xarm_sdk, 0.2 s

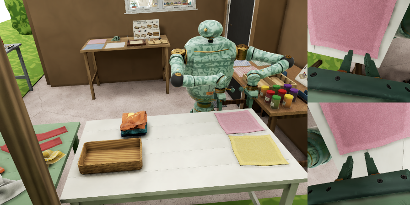R 372 3 892, 5 3 -100, 100 -2 5, 30. L 372 215 894, 6 -3 -100, -100 0 -6, 30. Base. Camera 1763 -508 1736, -88 4 -48, 7 100 -5
right.set_servo_cartesian([372.1, 3.1, 892.5, 177.1, -2.0, 89.2])
right.set_gripper_position(235)
left.set_servo_cartesian([371.9, 214.6, 893.6, -176.5, -1.5, -90.1])
left.set_gripper_position(230)
base.move(0.0, 0.0, 0.0)

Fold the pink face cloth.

right.set_servo_cartesian([344.1, 9.0, 874.9, 177.7, -1.3, 89.2])
left.set_servo_cartesian([342.7, 231.2, 875.1, -177.2, -0.5, -90.2])
base.move(0.1, 0.0, 0.0)
